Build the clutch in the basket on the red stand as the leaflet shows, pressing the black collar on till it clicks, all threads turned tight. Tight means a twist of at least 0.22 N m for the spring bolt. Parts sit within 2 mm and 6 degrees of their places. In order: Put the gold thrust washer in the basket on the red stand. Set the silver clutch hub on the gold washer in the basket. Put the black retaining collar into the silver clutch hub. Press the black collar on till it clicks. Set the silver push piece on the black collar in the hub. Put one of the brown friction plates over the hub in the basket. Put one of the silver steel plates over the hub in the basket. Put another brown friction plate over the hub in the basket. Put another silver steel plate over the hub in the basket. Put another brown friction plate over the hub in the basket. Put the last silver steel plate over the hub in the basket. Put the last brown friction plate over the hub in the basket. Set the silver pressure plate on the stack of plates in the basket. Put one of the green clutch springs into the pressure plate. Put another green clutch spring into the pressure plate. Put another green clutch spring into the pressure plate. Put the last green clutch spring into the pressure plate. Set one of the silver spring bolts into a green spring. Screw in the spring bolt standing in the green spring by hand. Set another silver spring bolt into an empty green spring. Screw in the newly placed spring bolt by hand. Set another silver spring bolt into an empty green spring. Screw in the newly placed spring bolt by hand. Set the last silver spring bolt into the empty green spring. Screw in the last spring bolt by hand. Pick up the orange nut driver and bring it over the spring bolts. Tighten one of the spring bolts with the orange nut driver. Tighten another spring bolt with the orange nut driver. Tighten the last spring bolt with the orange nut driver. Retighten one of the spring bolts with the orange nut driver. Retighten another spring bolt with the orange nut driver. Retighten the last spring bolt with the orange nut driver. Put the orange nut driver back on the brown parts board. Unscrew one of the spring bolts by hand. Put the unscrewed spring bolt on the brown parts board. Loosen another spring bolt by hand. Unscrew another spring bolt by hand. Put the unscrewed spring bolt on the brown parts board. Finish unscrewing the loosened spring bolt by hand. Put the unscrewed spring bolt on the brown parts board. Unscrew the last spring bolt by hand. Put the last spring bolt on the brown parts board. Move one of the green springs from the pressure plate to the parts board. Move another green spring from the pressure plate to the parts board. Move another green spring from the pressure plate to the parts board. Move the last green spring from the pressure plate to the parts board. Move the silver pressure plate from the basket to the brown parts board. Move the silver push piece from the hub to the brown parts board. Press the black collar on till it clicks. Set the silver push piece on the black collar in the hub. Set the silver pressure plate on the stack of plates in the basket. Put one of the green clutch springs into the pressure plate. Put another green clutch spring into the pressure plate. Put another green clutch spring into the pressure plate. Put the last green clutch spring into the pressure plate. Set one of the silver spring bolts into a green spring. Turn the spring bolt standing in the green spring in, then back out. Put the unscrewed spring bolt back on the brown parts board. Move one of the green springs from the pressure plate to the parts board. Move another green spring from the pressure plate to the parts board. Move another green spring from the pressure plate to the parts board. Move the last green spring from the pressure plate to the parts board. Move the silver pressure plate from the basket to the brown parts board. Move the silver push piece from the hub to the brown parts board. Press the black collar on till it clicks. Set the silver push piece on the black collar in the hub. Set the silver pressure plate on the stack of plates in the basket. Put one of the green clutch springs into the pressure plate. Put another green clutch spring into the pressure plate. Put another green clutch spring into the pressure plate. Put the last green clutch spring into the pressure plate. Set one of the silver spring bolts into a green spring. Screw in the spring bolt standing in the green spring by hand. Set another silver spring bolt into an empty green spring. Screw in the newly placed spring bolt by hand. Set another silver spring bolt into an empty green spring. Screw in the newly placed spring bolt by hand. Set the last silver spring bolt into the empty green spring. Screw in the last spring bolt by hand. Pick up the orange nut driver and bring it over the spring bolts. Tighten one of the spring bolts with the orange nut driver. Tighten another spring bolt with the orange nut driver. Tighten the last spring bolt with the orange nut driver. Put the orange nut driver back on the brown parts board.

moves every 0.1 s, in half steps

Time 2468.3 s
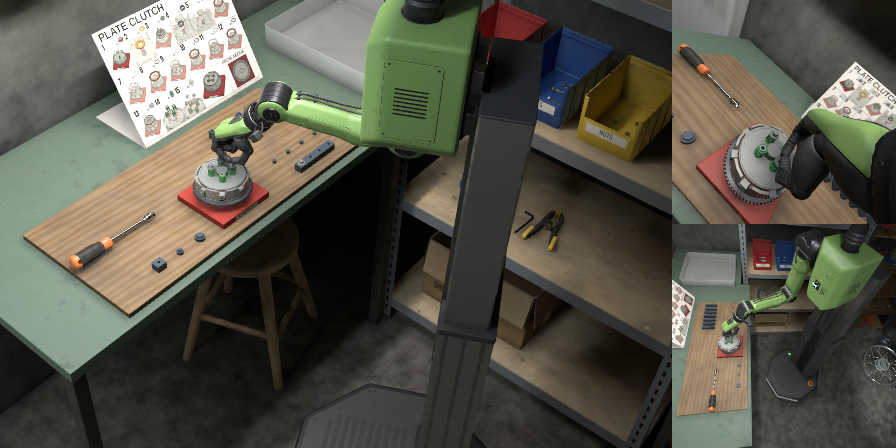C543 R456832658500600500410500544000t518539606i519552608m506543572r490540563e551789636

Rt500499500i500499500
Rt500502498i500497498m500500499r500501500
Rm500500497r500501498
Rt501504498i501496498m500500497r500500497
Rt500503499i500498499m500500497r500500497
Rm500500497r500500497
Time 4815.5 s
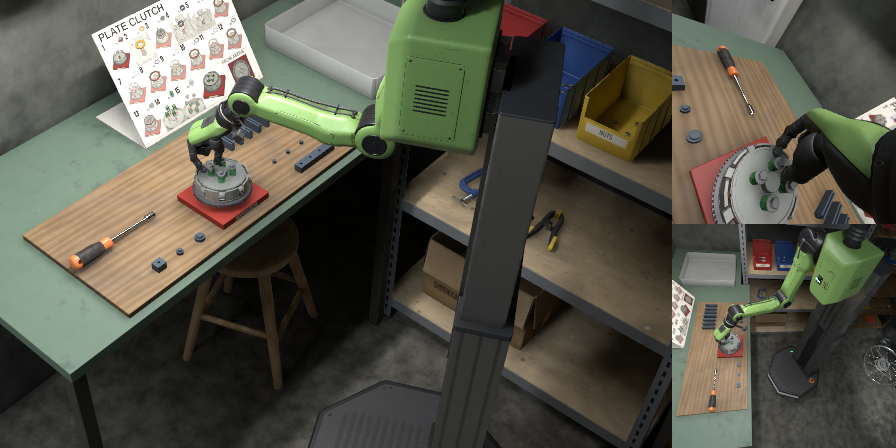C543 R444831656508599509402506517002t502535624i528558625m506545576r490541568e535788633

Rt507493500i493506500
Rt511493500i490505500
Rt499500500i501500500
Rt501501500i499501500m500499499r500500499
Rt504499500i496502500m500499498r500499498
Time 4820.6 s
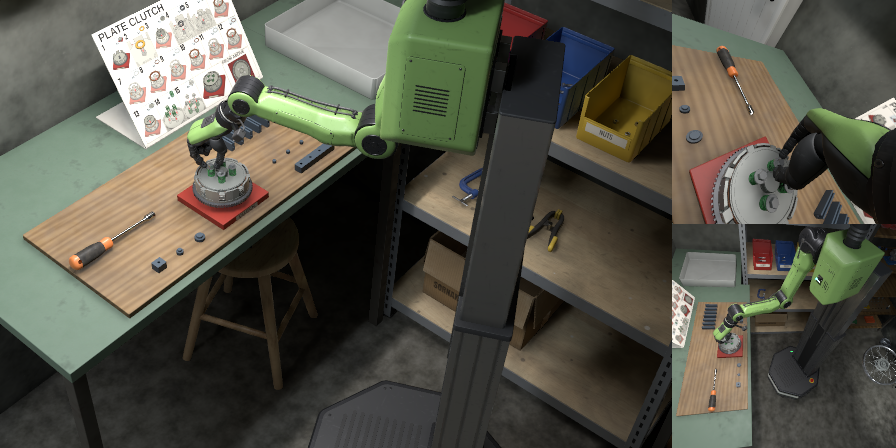C543 R444831656508599509402506517008t515530624i516561625m507545576r490541568e535788633

Rt498496501i502504500
Rt492499500i508501500
Rt487504500i511497500
Rt487507500i511494500
Rt494507500i506493500
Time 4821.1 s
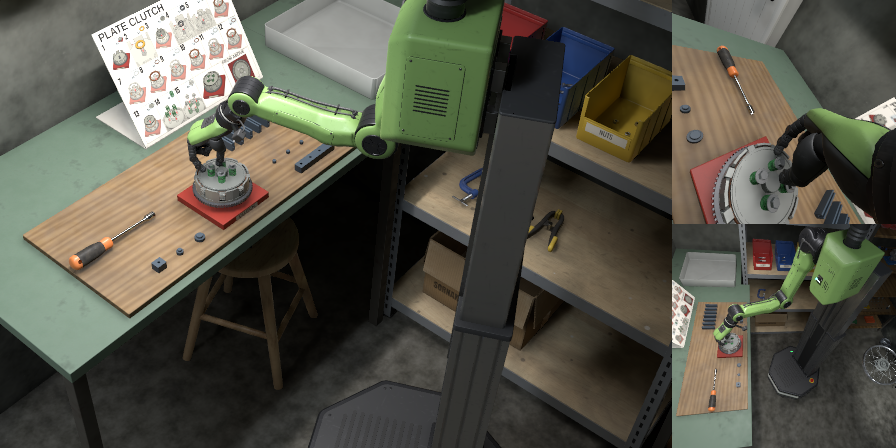C543 R444831656508599509402506517006t503531625i528560626m507545576r490541568e535788633

Rt500508499i500493499
Rt503508499i496493499
Rt504506499i495494499
Rt505503500i497496499
Rt505501500i497497499
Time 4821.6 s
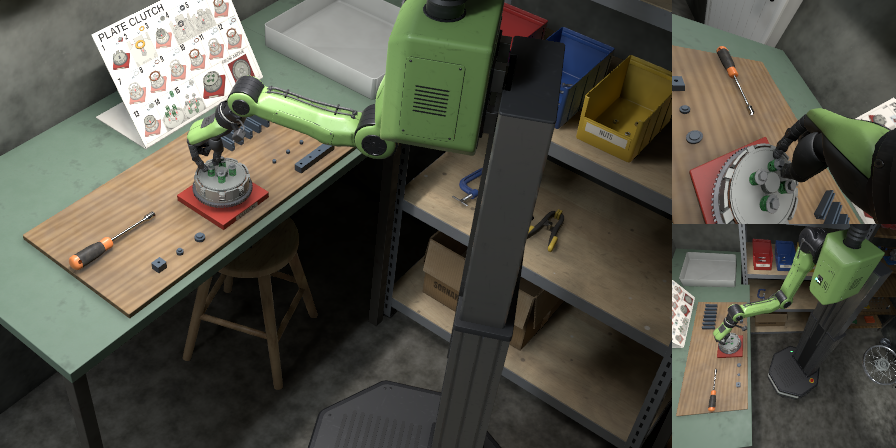C543 R444831656508599509402506517000t505538624i525555626m507545576r490541568e535788633

Ri497498498
Rt507500499i496498498
Rt508500499i495498498
Rt509500499i495498499
Rt508501500i495497499
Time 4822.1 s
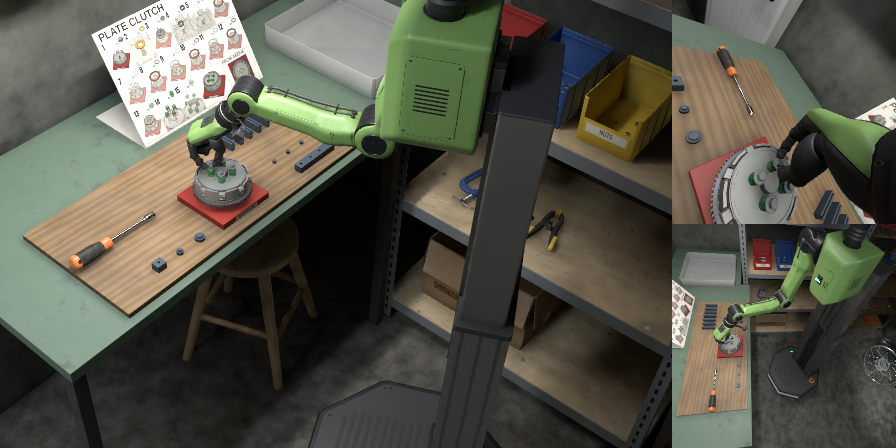C543 R444831656508599509402506517002t510535623i519558625m507545576r490541568e535788634

Rt508502500
hold
Rt504495500i499503500
Rt503493500i499506500
Rt501493500
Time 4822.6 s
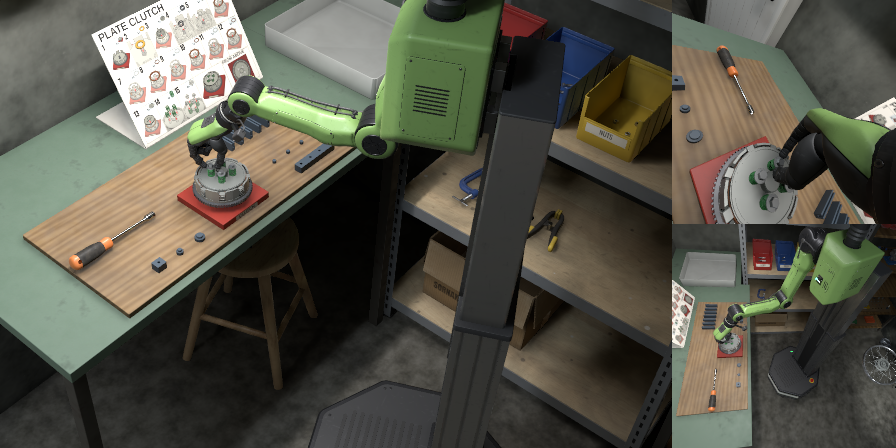C543 R444831656508599509402506517009t515529624i516562625m507545576r490541568e535788633

Rt495497500i505503500
Rt489502500i510498500
Rt487506500i513494500
Rt491508500i509493500
Rt497507500i502493499
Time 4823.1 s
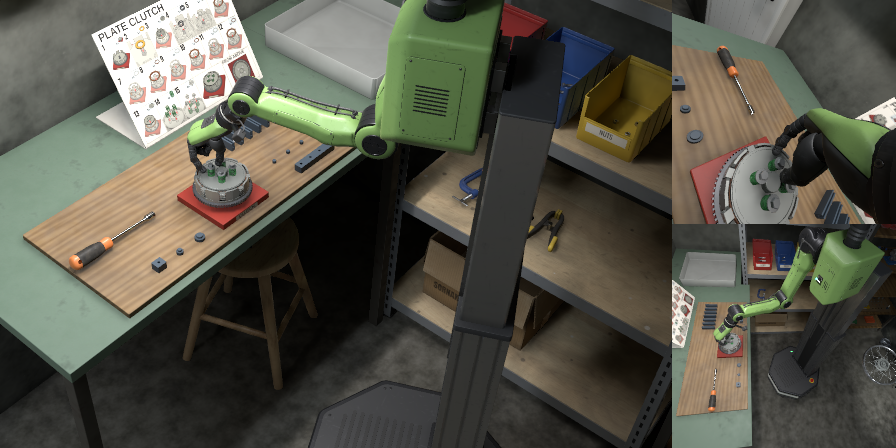C543 R444831656508599509402506517003t503533624i529558625m507545576r490541568e535788633

Rt502507500i497493499
Rt504507500i495493499
Rt505503500i496496500
Ri497497499
Rt505501499i497497498
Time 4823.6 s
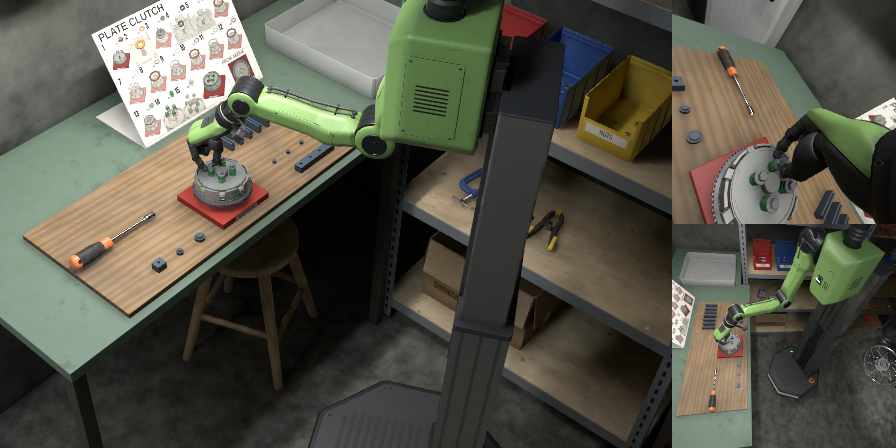C543 R444831656508599509402506517000t505537624i525555626m507545576r490541568e535788633

Rt506501499i496498498
Rt507500499i495498498
Rt508500499i494498498
Rt509501500i495497499
Rt508502500i496497499
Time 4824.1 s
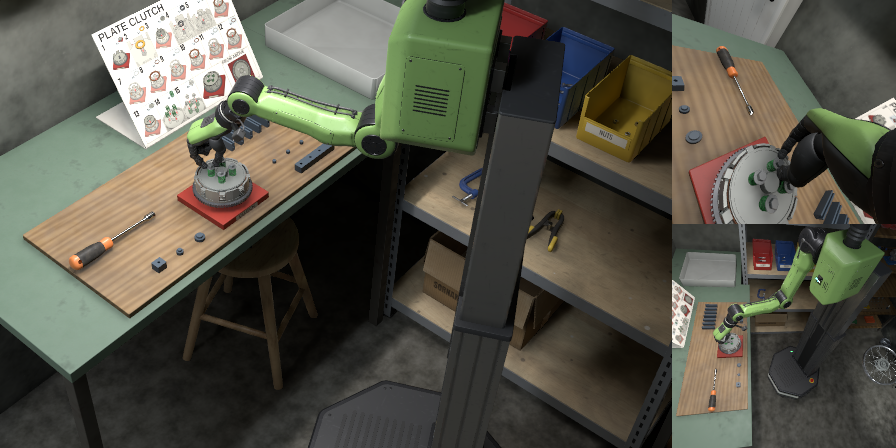C543 R444831656508599509402506517002t511534624i517558625m507545576r490541568e535788634

Rt507502499
Rt504497500i499502500
Rt503493500i499505500
Ri499506500
Rt497496500i503504500
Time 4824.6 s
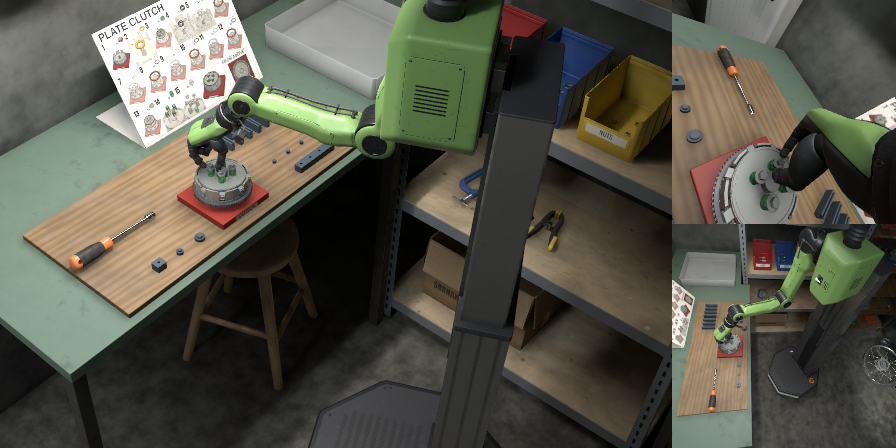C543 R444831656508599509402506517011t515528624i515563625m507545576r490541568e535788633

Rt491500500i509500500
Rt487504500i512495500
Rt488507500i510493500
Rt495507500i505493500
Rt501507500i499494499
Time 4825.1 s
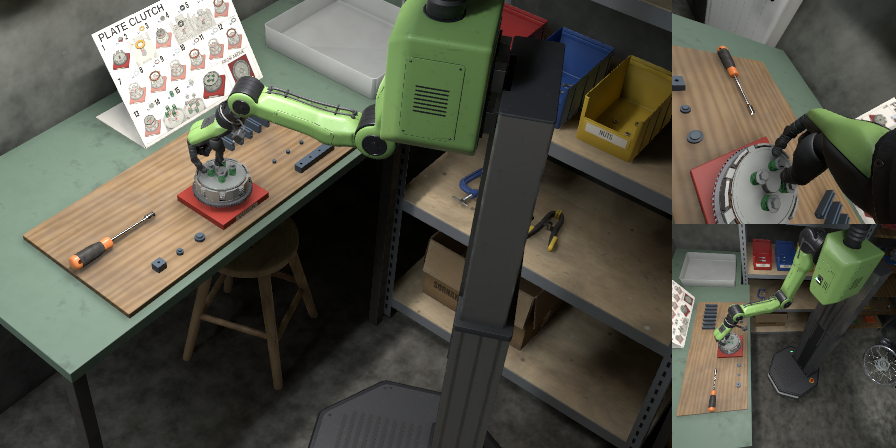C543 R444831656508599509402506517001t503534624i529557625m507545576r490541568e535788633

Rt504507500i496493499
Rt505505500i495495499
Rt504503500
Rt505502499i497497498
Rt506501499i497498498
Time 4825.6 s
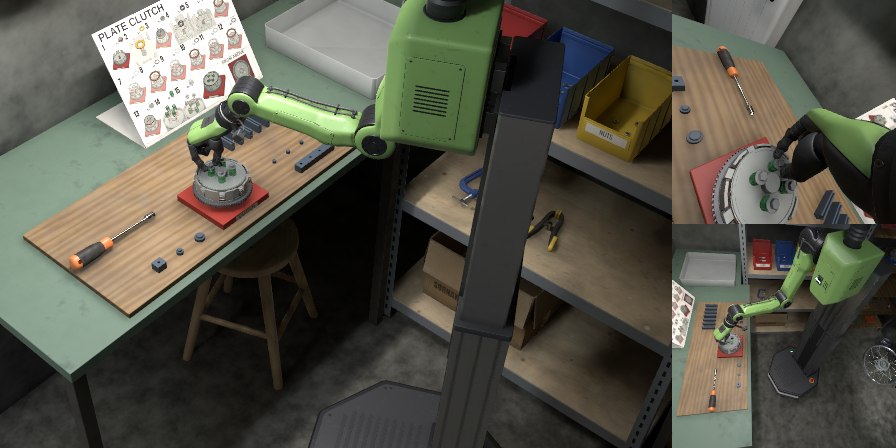C543 R444831656508599509402506517000t505537624i525555625m507545576r490541568e535788633

Rt507500499i496498498
Rt508500499i495498499
Rt508501499i495498499
Rt508502499i495497499
Rt507503500
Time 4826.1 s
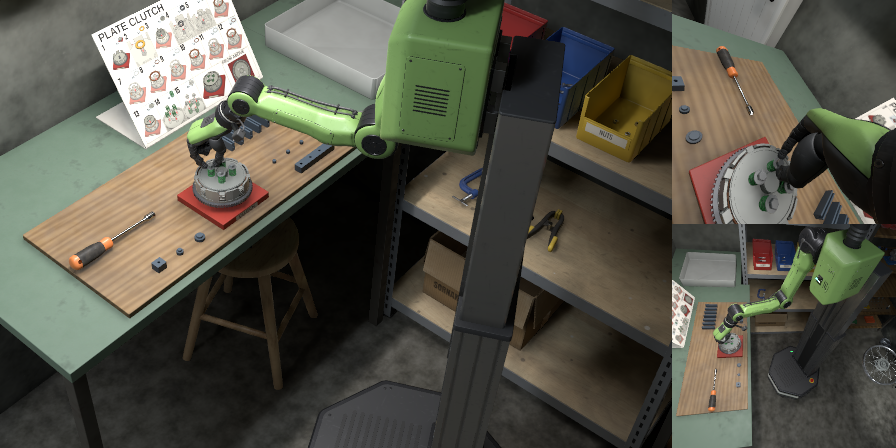C543 R444831656508599509402506517002t512534623i517558625m507545576r490541568e535788633

Rt504498501i498502500
Rt503495500i499504500
Rt503493500i499506500
Rt500495500i501504500
Rt493498500i506501500
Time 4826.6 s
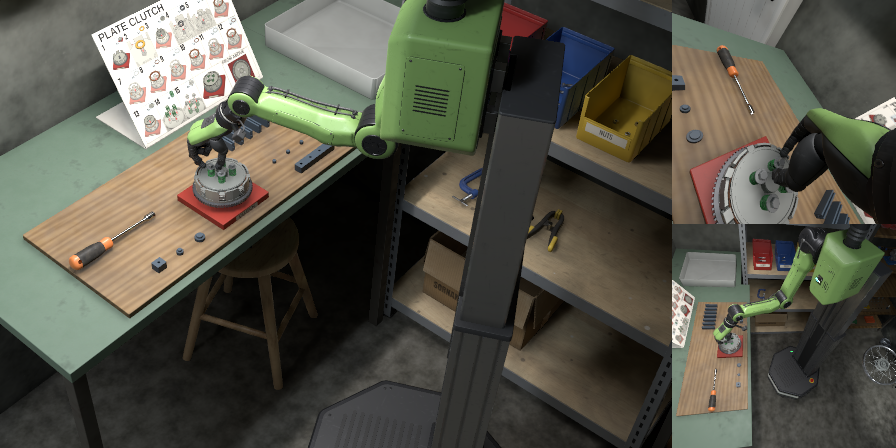C543 R444831656508599509402506517012t515528624i516564625m507545576r490541568e535788633

Rt488503500i511497500
Rt487506500i512494500
Rt492507500i507493500
Rt499507500i501494500
Rt502508499i496493499
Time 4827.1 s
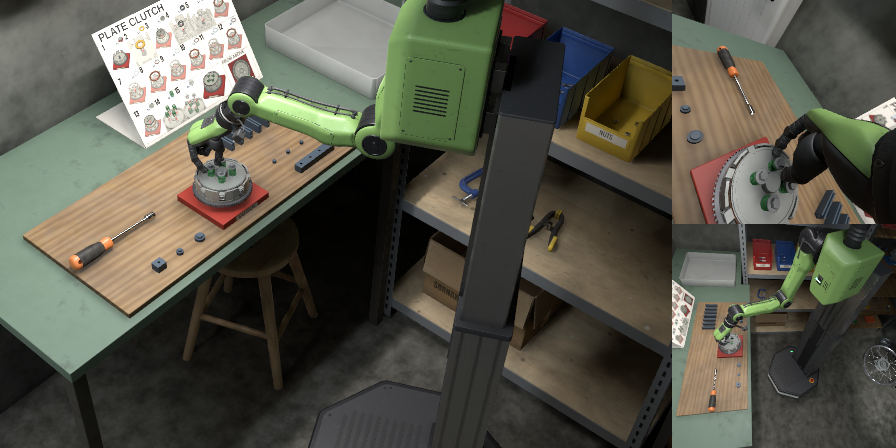C543 R444831656508599509402506517000t503535624i528556625m507545576r490541568e535788633

Rt504507500i495494499
Rt505503500i497496499
hold
Rt505501499i497497498
Rt505500499
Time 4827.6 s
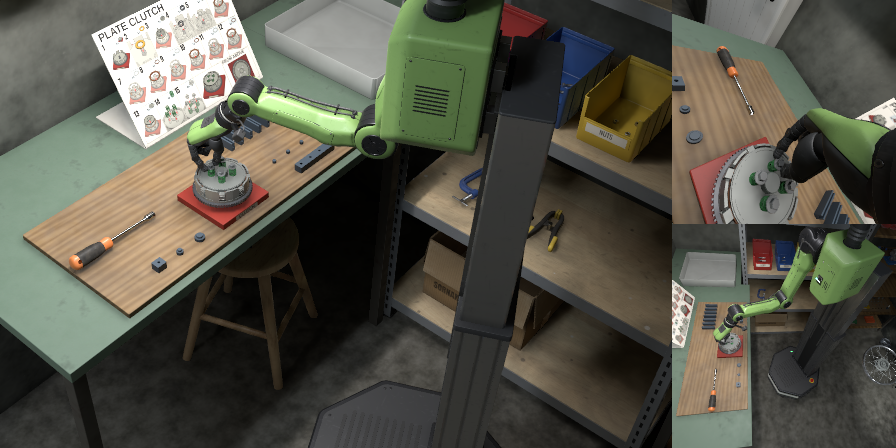C543 R444831656508599509402506517000t505537623i524556625m507545576r490541568e535788633

Rt506500500i496498499
Rt507500500i496498499
Rt507501500i496497499
Ri496497498
Rt507501499
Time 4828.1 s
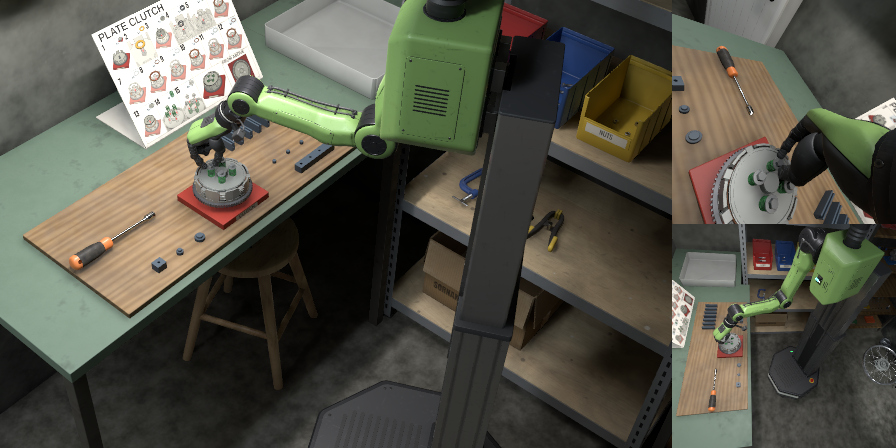C543 R444831656508599509402506517001t509536623i518558625m507545576r490541568e535788634

Rt503495501i499502500
Rt501492501i501505500
Ri502505500
Rt496497500i504502500
Rt493502500i508498500
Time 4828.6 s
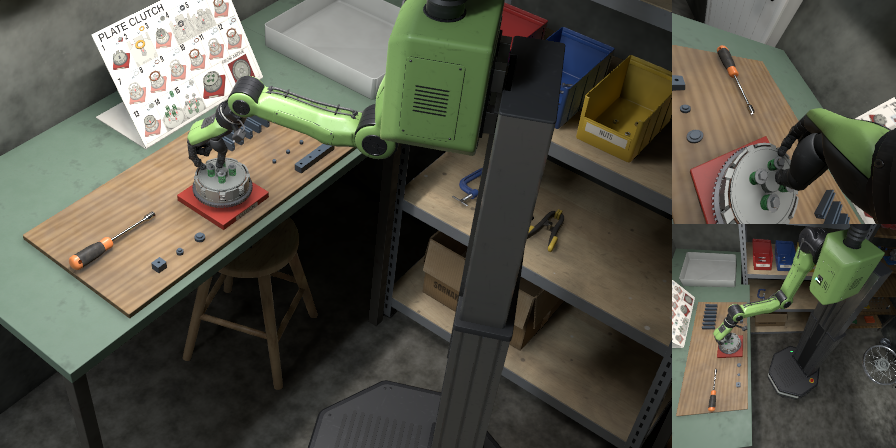C543 R444831656508599509402506517011t509528624i521563625m507545576r490541568e535788633

Rt491505500i509495500
Rt493506500i506494500
Rt498506500i502495500
Rt501508499i497494499
Rt504508499i496493499
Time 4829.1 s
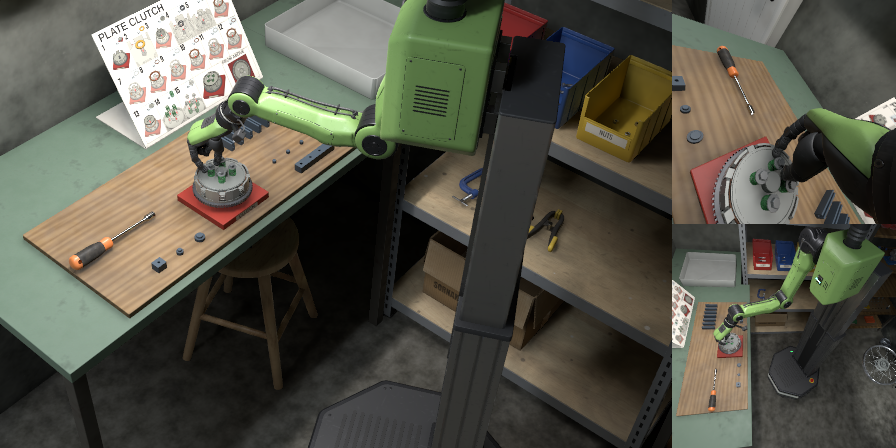C543 R444831656508599509402506517000t503537624i527555625m507545576r490541568e535788633

Rt505504499i496495499
Ri497496499
hold
Ri498497498
Rt504501500i498497498
hold
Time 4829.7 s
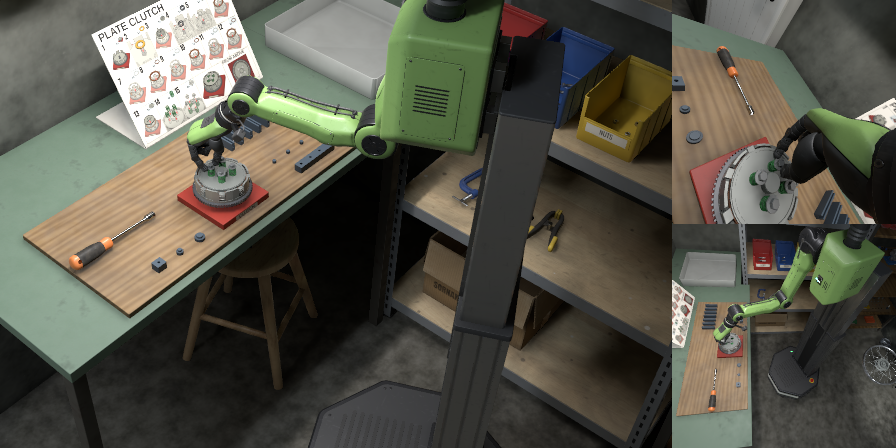C543 R444831656508599509402506517000t505537624i525556625m507545576r490541568e535788633

Rt505501500i498497499
Ri497497499
hold
Rt501497501i500501500
Rt499495501i502503500
Rt498494500i503504499
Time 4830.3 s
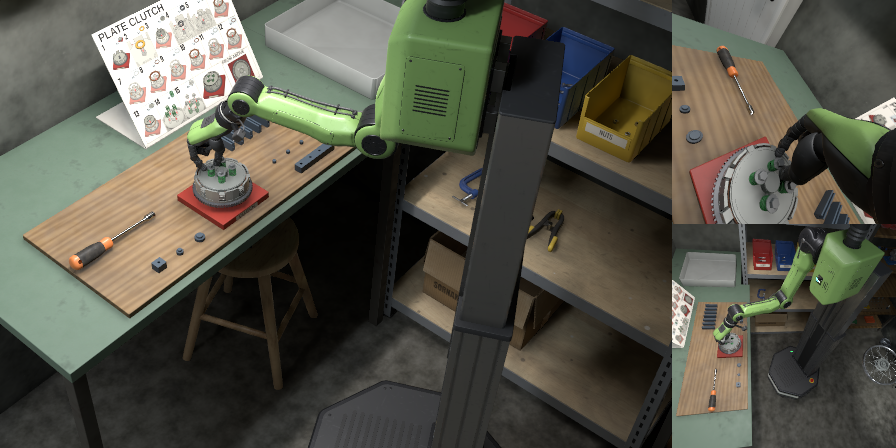C543 R444831656508599509402506517003t506533624i524559626m507545576r490541568e535788633

Rt497496500i503502500
Rt496500500i503500500
Rt496502500i504498500
Rt496503500i503497500
Rt498504500i501496500
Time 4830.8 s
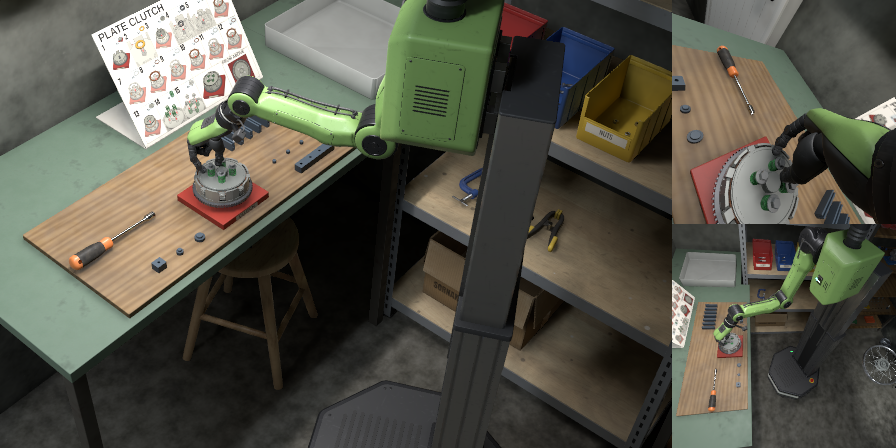C543 R444831656508599509402506517004t503533625i529558625m507545576r490541568e535788633

Rt501505499i498495499
Rt503507499i495493499
Rt504506499i495494499
Rt504503500i497496499
Rt504502500
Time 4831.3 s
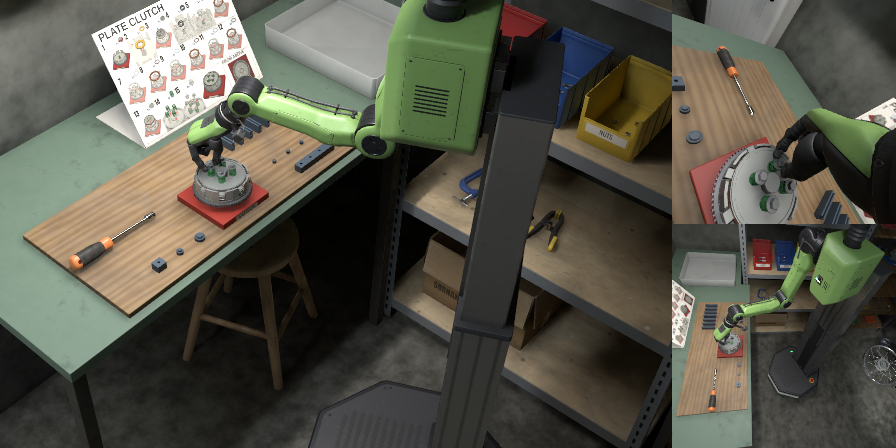C543 R444831656508599509402506517000t504538624i526555625m507545576r490541568e535788633

Ri498497499
Rt504501500i498497499
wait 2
Ri498497498
Rt505501499
hold
Rt502500500i500498499
